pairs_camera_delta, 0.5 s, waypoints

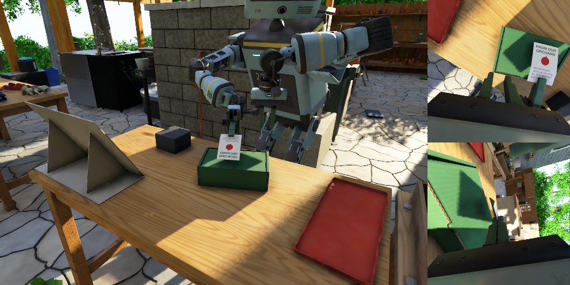R 64 -26 927, -16 63 -76, -6 -78 -63, 0. L 181 -62 879, 2 91 42, -98 -6 17, 24. Base. Camera 511, -1 -91 -42

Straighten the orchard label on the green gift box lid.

R: position x=-2 y=+32 z=+16 rotation rx=+0.1 ry=+0.0 rz=+0.0 grip=+1 | L: position x=-79 y=+56 z=-12 | base forward=+0 left=+0 turn_left=+0.0
